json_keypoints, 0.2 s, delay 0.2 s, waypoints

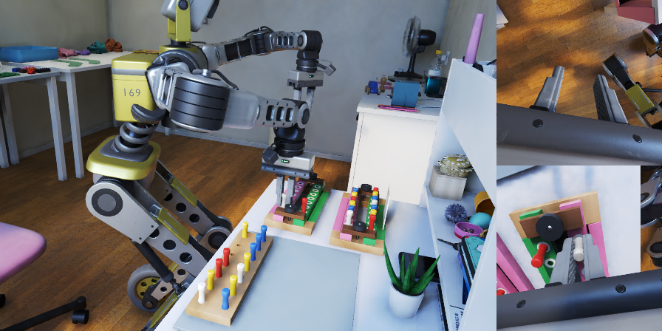R 326 -287 49, 0 0 -100, -93 38 0, 11. L 418 128 182, 0 0 -100, -83 -56 0, 39. Base. Camera 199 -1128 448, 4 94 -35, 100 -2 5
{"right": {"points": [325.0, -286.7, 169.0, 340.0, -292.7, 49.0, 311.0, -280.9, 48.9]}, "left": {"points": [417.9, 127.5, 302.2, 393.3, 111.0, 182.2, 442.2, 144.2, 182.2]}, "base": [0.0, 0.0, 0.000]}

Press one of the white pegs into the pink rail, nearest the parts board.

{"right": {"points": [325.5, -287.3, 166.0, 335.1, -291.0, 46.0, 316.2, -283.2, 46.0]}, "left": {"points": [417.7, 126.5, 301.7, 393.4, 109.7, 181.7, 442.2, 143.0, 181.7]}}
